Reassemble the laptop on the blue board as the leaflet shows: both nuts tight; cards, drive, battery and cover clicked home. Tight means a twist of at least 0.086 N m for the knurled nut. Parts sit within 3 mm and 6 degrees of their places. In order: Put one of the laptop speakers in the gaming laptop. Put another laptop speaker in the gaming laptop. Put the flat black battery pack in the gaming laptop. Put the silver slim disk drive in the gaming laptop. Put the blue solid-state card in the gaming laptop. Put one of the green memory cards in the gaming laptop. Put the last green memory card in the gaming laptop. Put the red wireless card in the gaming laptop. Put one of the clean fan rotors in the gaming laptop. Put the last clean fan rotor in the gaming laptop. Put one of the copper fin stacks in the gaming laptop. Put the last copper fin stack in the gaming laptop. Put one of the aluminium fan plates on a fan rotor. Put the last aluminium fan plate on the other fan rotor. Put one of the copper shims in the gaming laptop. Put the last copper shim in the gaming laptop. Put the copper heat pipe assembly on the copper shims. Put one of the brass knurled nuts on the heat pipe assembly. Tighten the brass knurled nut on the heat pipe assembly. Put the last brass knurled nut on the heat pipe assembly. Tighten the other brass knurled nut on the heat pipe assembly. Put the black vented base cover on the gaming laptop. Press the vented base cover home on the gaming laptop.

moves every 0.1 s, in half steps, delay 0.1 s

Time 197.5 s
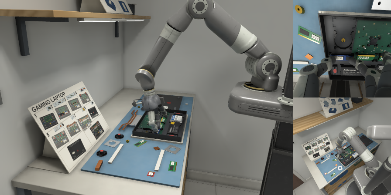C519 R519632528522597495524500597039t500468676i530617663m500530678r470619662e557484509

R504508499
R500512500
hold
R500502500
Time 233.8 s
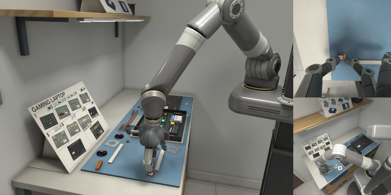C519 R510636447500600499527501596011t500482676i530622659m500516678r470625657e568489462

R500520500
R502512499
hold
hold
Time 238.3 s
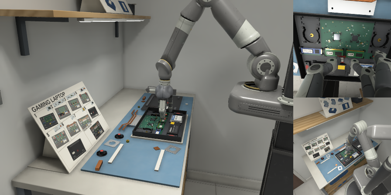C519 R530626562500600500521500598007t500485676i530598675m500515678r470595676e571473530

R519500617
R517502610
R514508583
R509516554502498499500
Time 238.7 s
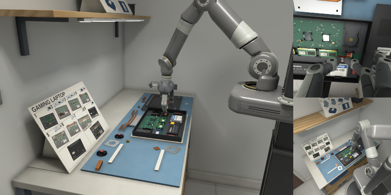C519 R535627585500600499521500598007t500485676i530598675m500515678r470595676e573477543

R503520526
R501520510
R501514502501500502500
R500508500
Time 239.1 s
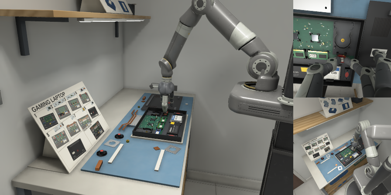C519 R535631589500600500520500598007t500485676i530598675m500515678r470595676e571480547

R500504500
hold
hold
hold
hold
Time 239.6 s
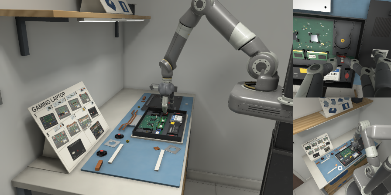C519 R535632589500600500520500598007t500485676i530598675m500515678r470595676e571480547

R500500500499504498500
R499504498498506499500
R499510498e501506512
R500514500
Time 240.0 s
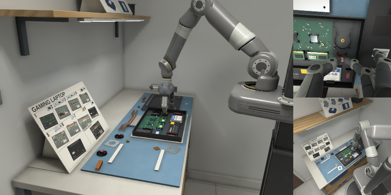C519 R535633589500600499523501597007t500485676i530598675m500515678r470595676e571481548

R501510502
hold
hold
hold
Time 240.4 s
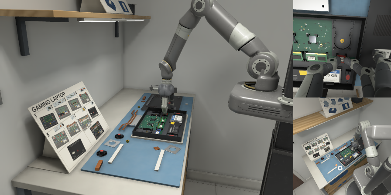C519 R535634589500600499523501597007t500485676i530598675m500515678r470595676e571482549

hold
R500510500
R500518500
R499526498
R499532498
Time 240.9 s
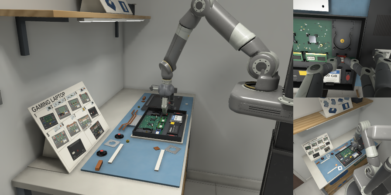C519 R535634589500600499523501597006t500486675i530598675m500515678r470595676e571482549

R500532500
R500530500
R500522500
R500512500
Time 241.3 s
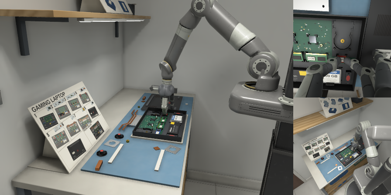C519 R535634589499600498523502597006t500486675i530598675m500515678r470595676e571482550

R500506500
R500502500
R501500502
R501498502
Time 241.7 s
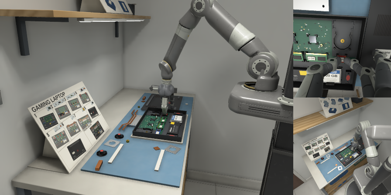C519 R535634589500600499523501597006t500485675i530598675m500514678r470595676e571482549

R500498500
hold
hold
hold
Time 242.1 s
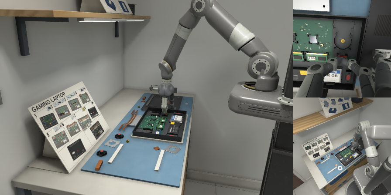C519 R535634588500600499523501597000t500487675i530598675m500506675r470595676e571482549

Rt500498501i500526482m500503503r500530480
Rm500501503
hold
Rt500503499m500499500r500509493
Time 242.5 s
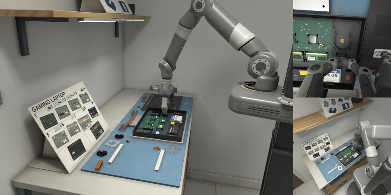C519 R535633589500600499523501597000t500485676i530621660m500506677r470622659e571482549

R500500500t500508497i500498502m500495497r500497502
R500496500t500509497i500492506m500493497r500493506
R500490500i500493506r500493506
R500488500t500507498i500492506m500492497r500492506
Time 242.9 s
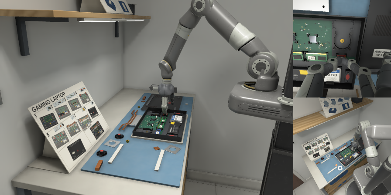C519 R535632589500600499523501597000t500487676i530617664m500506677r470618663e571481548

R500492500t500508497i500492506m500491496r500492506
Rt500509496i500492506m500489495r500492506
Ri500492505r500492505
Ri500494504r500492505
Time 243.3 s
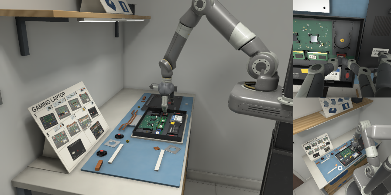C519 R535631589500600499523501597000t500488675i530607670m500506677r470608670e572480548

Rt500507497i500495503m500491496r500492505
Rt500502499i500495503m500499499r500492504
Rt500501499i500500499r500498501
Ri500503498r500502498
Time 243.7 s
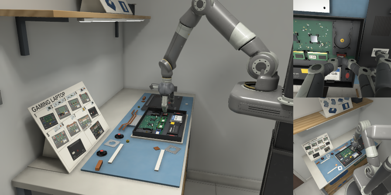C519 R535631589500600499523501597000t500488675i530603673m500508677r470600674e572480548

R500500500501500502500m500498499r500507496
Ri500504497r500507496
Ri500503498
Rr500503498
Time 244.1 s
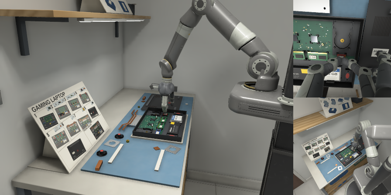C519 R535631589499600499523501597000t500487675i530608670m500508677r470608670e572480548

Rr500502498
Ri500501499
hold
R504500499
R508500498501502504500r500501500
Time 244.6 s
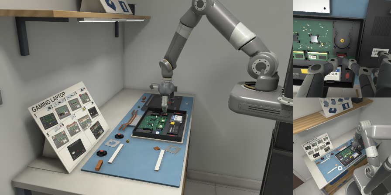C519 R535631589499600499523501597000t500487675i530610668m500508677r470609668e572480548

R508508498
R504516501
R500516500
hold
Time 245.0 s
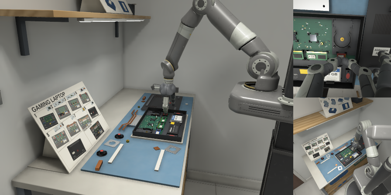C519 R536634589498600500524501597000t500487675i530610668m500507676r470611668e572481549

Rt500505498i500501500m500495498
Rt500506498i500498501m500493498r500497502
Rt500507498i500495503m500491497r500495503
Rt500508497i500494504m500490496r500494504
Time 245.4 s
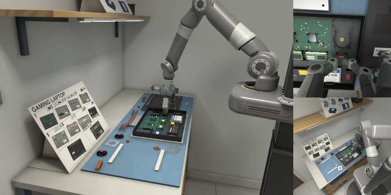C519 R536634589498600500524501597000t500487675i530609668m500507676r470609669e572481549

Rt500509497i500492505m500489496r500493504
Ri500492504r500493504
Ri500494503
R501512502i500495502r500495502
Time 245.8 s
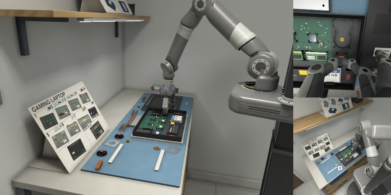C519 R536633589498600500524501597000t500488675i530600674m500506677r470602673e572481549

R501520502i500496502r500496502
R500528500i500496502r500496502
R501536502r500497501
R501538502r500497501
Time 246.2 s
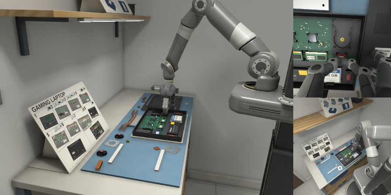C519 R536634589497600500524501597000t500488675i530596676m500506676r470597676e572481550

hold
R500528500i500499500
R500516500
R500508500
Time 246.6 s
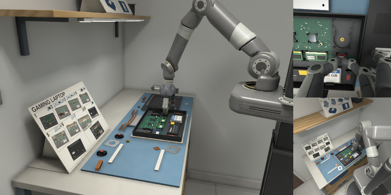C519 R536634589498600499524501597000t500487675i530595676m500506676r470594676e572481550

R500504500
R500500500
R501498502
R501498502
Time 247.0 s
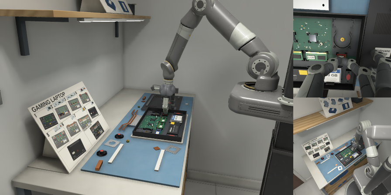C519 R536634589498600500524501597000t500488676i530594676m500506677r470594676e572481549

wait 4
Rt500508497i500502499m500491496r500502499
Rt500503498i500512494m500498498r500512494
Rt500496499i500522488m500507500r500520488
Rt500493500i500522487m500512501r500524484
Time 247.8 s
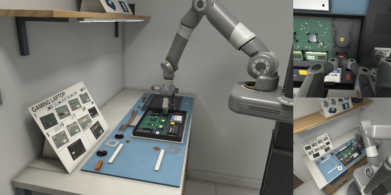C519 R536633589498600500524501597000t500487676i530600673m500507677r470600674e572481549

Rt500493500i500516489r500516489
Ri500512490r500510493
Rr500505496
Rt500497501r500505496
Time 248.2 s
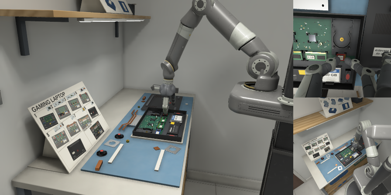C519 R536633589498600500524501597013t500482675i530621660m500518678r470621660e572480549

Rt500497501
hold
Rt500496501
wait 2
Rt500495502
R499498498
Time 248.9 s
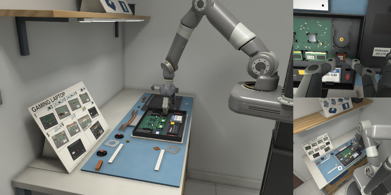C519 R536633589498600500524501597014t500481675i530625657m500518678r470625657e572480549

R499488498
R499478498
R500478500t500501500
R501484502t500502499
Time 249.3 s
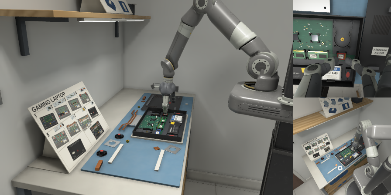C519 R536630588498600500524501597018t500477677i530625657m500518678r470625657e574478547

R501490502
R500494500
R500496500
hold
